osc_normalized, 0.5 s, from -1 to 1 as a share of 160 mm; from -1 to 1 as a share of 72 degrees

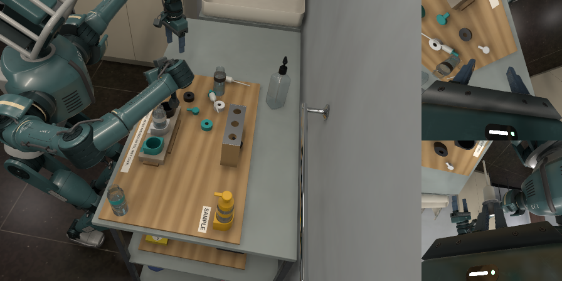R 381 38 304, -55 61 -57, -72 -69 -4, 13. L 369 332 204, 1 0 -100, -76 65 -1, 70. Base. Camera 681 -761 1004, -9 63 -78, 98 18 3

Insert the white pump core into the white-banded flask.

[0.003, -0.044, 0.009, -0.136, -0.089, 0.000, 1.00, 0.000, 0.000, 0.000, 0.000, 0.000, 0.000, -0.28, 0.000, 0.000, 0.000]
